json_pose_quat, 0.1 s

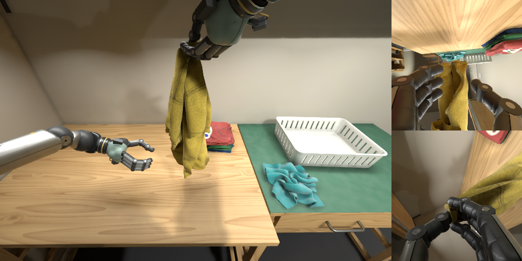R 568 24 548, 63 53 -56, -54 -22 -82, 0, tips 0 -10 144, 23 -5 144, 0 8 148, -23 -6 144. L 607 206 154, 8 -92 -38, 99 2 17, 45, tips 0 32 145, 23 -30 147, 0 -30 147, -23 -31 147. Base. Head 2 36. Camera 142 5 622, 81 3 -59, 4 -100 0
{"right": {"position": [0.568, 0.024, 0.548], "rotation": [0.441, -0.765, 0.442, -0.160], "gripper": 0.000, "thumb": [0.000, -0.010, 0.144], "index": [0.023, -0.005, 0.144], "middle": [0.000, 0.008, 0.148], "ring": [-0.023, -0.006, 0.144]}, "left": {"position": [0.607, 0.206, 0.154], "rotation": [0.445, 0.614, 0.558, -0.338], "gripper": 0.045, "thumb": [0.000, 0.032, 0.145], "index": [0.023, -0.030, 0.147], "middle": [0.000, -0.030, 0.147], "ring": [-0.023, -0.031, 0.147]}, "base": [0.000, 0.000, 0.000], "head": [0.036, 0.629]}

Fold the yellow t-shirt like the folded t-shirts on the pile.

{"right": {"position": [0.572, 0.020, 0.548], "rotation": [0.451, -0.788, 0.398, -0.132], "thumb": [0.000, 0.001, 0.138], "middle": [0.000, -0.006, 0.143]}, "left": {"position": [0.606, 0.205, 0.154], "ring": [-0.023, -0.030, 0.147]}, "head": [0.037, 0.631]}
